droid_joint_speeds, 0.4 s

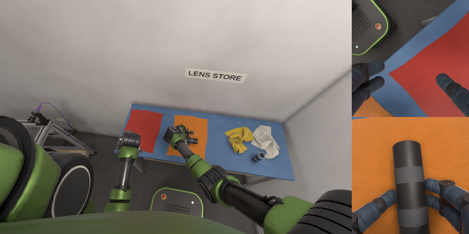R joints -42 18 53 -50 -61 -126, 495 -2 873, 1 -42 -91, -100 -1 0, 33, tips 0 -25 145, 12 25 147, -12 25 146. L joints 8 -23 117 -26 -63 -137, 360 302 972, 0 0 -100, 70 71 0, 66, tips 0 42 145, 12 -41 146, -12 -41 146. Torso joints 828. Base. Camera 100 13 1818, 51 9 -86, 17 -99 0

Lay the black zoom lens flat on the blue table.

[0.00, 0.01, -0.03, -0.01, 0.02, 0.02, 0.86, 0.000, 0.000, 0.000, 0.000, 0.000, 0.000, 0.000, 0.000, 0.000, 0.00, 0.00, 0.00, 0.00, 0.00, 0.00, 0.48, 0.000, 0.000, 0.000, 0.000, 0.000, 0.000, 0.000, 0.000, 0.000, 0.000, 0.000, 0.000, 0.000]
